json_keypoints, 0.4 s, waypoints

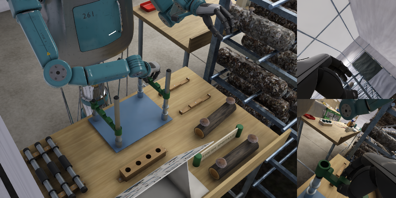R 281 135 163, -21 13 -97, -5 99 14, 10, tips 16 33 124, 23 59 125, 6 58 125. L 526 255 481, 82 0 -57, -57 0 -82, 33, tips 15 -23 124, 24 -71 126, 7 -70 125. Base. Camera 1066 -538 1066, -54 46 -70, 62 78 3
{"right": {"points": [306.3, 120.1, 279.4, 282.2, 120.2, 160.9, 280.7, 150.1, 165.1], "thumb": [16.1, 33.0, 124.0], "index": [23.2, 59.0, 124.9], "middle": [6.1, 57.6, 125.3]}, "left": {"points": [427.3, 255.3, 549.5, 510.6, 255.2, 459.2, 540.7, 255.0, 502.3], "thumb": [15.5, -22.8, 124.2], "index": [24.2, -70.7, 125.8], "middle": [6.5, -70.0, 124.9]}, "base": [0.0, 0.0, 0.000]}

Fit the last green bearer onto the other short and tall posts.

{"right": {"points": [307.8, 121.0, 267.4, 282.2, 124.9, 149.8, 281.1, 144.7, 152.4], "thumb": [18.3, 58.2, 114.0], "index": [21.5, 48.3, 120.2], "middle": [5.5, 44.9, 119.0]}, "left": {"points": [427.2, 255.3, 549.5, 510.5, 255.2, 459.2, 540.6, 255.0, 502.2], "index": [24.2, -70.8, 125.8], "middle": [6.5, -70.1, 124.9]}, "base": [-0.2, -0.1, 0.000]}
